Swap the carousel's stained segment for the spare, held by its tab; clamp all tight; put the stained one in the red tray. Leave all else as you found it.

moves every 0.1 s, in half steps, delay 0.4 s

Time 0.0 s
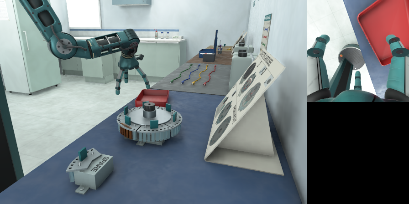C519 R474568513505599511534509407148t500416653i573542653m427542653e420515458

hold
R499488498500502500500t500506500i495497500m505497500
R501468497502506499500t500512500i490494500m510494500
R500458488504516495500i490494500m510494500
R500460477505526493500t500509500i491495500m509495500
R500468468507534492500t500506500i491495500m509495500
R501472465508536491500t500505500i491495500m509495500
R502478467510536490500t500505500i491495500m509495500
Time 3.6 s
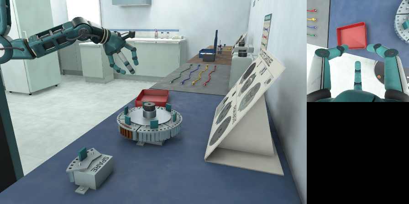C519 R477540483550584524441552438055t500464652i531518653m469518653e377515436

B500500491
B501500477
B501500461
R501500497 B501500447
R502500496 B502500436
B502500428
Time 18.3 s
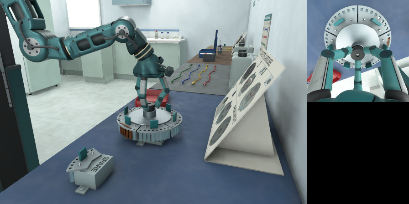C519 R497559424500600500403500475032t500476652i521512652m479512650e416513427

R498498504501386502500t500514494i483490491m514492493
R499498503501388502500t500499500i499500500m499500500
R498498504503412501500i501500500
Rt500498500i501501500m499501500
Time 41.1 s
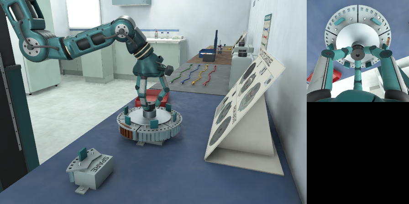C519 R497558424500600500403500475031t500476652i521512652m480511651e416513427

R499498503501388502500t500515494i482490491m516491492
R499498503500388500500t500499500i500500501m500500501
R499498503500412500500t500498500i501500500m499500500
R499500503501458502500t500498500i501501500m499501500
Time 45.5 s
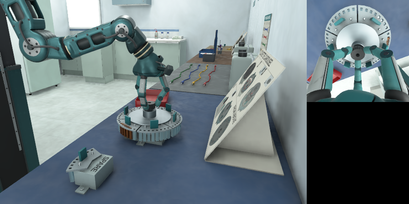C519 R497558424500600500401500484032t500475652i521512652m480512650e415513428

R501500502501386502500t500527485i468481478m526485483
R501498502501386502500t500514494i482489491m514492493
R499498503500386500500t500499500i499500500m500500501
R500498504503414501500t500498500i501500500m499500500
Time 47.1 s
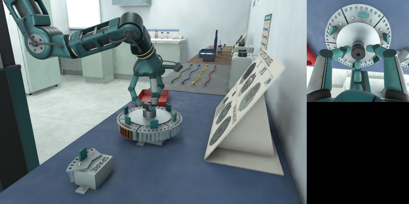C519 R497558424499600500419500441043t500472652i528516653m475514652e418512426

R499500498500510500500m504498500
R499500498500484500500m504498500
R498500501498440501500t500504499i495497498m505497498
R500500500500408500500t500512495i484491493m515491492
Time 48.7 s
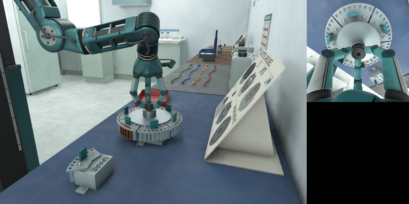C519 R496558424500600500503500400030t500476651i523513650m484510651e432505421

R505492504499508498500i501500500m499500500
R503494505501514497500t500499500i501501500
R502498503500544500500t500499500i502501500m500500499
R501500502500576500500t500497500i502501500m500500499
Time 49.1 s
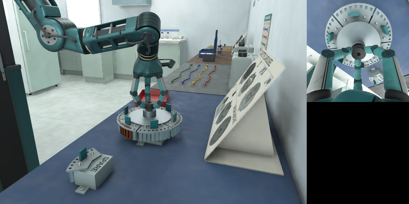C519 R496558424499600500502500400031t500476651i523514651m483510652e432505421

R501502502500594500500t500494500i505503500m493504499
R498502501500598500500t500501501i500500502m500500499
R498502501500598500500i498499501m499500500
R498502501499596498500t500503501i498499501m499501501
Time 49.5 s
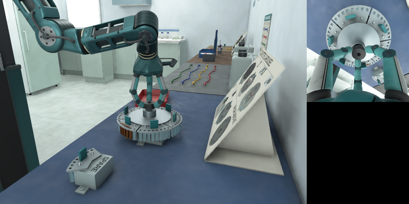C519 R497557424500600500480500402037t500474652i525515651m479512653e428507422

R500502500499596498500t500505500i496498500
R500502500499592498500t500501500i496498500
R500500500500562500500i496498500
R498500501500530500500t500502499i499500500m501499500
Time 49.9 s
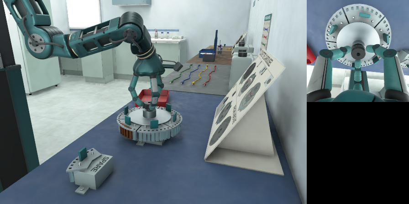C519 R497558425499600500422500438039t500473653i526515652m477513652e418512426

R500500500500512500500t500514495i487492494m515491494
R498500501500500500500t500525488i474485484m528484484
R497500499500462500500t500532483i465480476m534480476
R497500499500422500500t500530483m529483479
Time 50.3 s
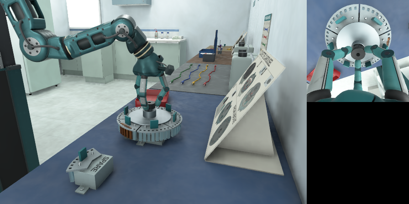C519 R497558425500600500401500486039t500473653i524514653m475514653e415513428

R496498498500398500500m528484480
R499498498500392500500
R499496498500392500500i466479476m528484481
R500496500501392502500
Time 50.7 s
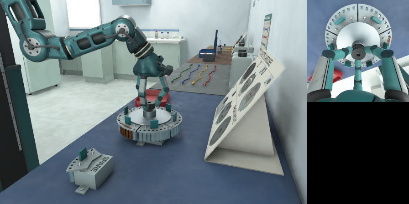C519 R497558425500600500404500472030t500476652i523513652m482510650e416513427

R502494499503394501500
R503494501503402501500
R501496502503436501500
R502496503501474502500i466479476
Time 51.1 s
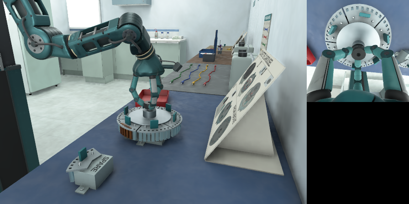C519 R496558424501600499449499414030t500477652i523513652m482510650e425509423

Ri466479476
R502498503i466478476
R502496503i466478476
R500478504i466478476
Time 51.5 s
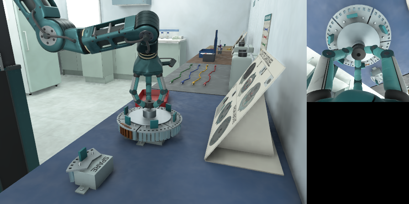C519 R496557424500600500503500400030t500477652i523513652m482510650e433504421

R496460514500500500500i466478476
R478464542500496500500i466478476m527485482
R461484573500492500500t500524488i472481482m521488487
R451508591500490500500t500522489i474482484m520489489
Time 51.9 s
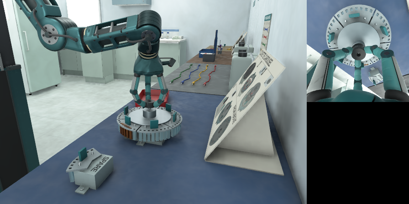C519 R496557424500600500504500400030t500477652i523513652m482510650e433504421

R448526594500488500500t500521490i475483485m518490490
R449540592500484500500i475482485
R453550587500484500500i475482485
R457562582500484500500t501523489i474481484m520489489
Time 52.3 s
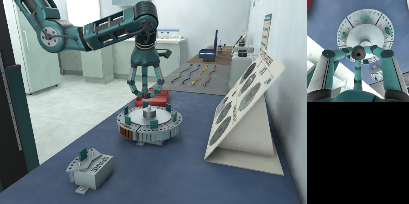C519 R492551435500600500508500400030t500477652i523513652m482510650e427508427

R461572573503486501500t501524488i472480482m522488487
R469580555503490501500t501527486i469479479m525486485
R481580536502492499500t501529483i466477475m528485481
R489568518i467477475
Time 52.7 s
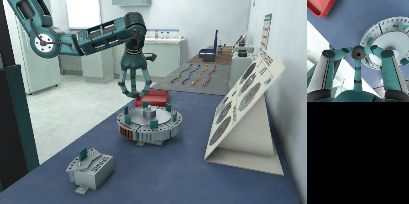C519 R481560453500600499518499402031t500477652i523513652m482510650e418512433

R496548505t500523489i474481483m522488487
R500526500t500508497i490493496m508496497
R502510499t500499500i500500501m499500500
R502502499t500499500i501500500m499501500
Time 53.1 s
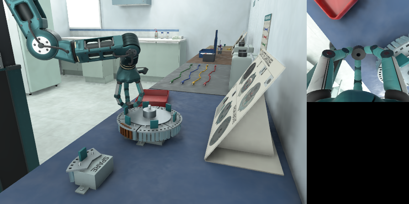C519 R476576464500600500526500403030t500477652i523513652m482510650e416513436

Rt500498500i501501500m499501500
Rt500498500i501501499m499501500
Rt500495499i503502499m495503500
Rt500495500i504502500m494503501
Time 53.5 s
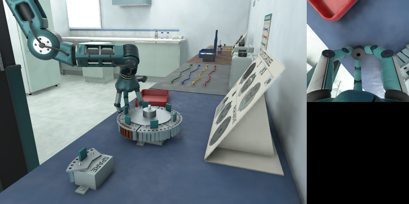C519 R476581464500600500526500403034t500475652i524514653m481511651e416512436

Ri503502500m494503501
Ri500500501
Rm498501501
Rm498501501
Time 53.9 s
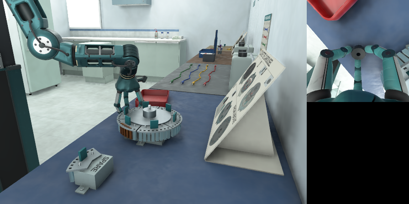C519 R476581464500600500526500403040t500471652i526515652m478513651e416512436

R500502500
hold
hold
hold
R500478500t500497500i503502500m497502500
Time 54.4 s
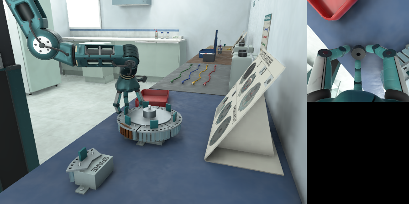C519 R476581464500600500526500403047t500469652i527516653m473516652e416512436

R502456499501500497500i502501500m498501500
R501442495505504488500t500494500i506503500m495503500
R502436487508510477500
R505434476510514469500
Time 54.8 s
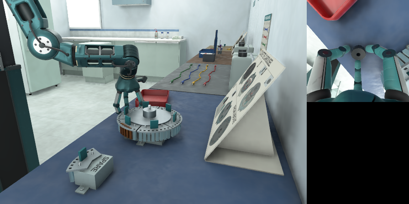C519 R476580464500600500526500403048t500468652i528516653m472516652e416512436

R514434464509516467500
R526438448506518471500
R536442433505524476500
R545452421503528489500
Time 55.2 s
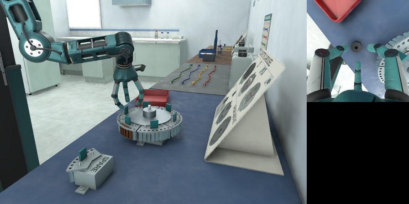C519 R477567462515599504520501402059t500462652i533519653m468519653e407515433

R548462415503530501500
R550474414501526513500
R547488418498522524500
R544500424497518532500
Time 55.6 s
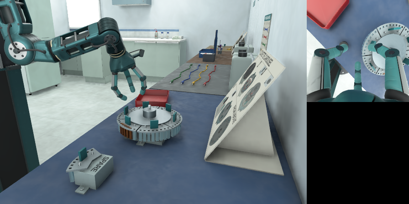C519 R484555449531595505505503400060t500462652i533519653m467519653e402516430

R538512434498516533500
R529532454499512531500
R518548471500508523500
R506552487500504512500
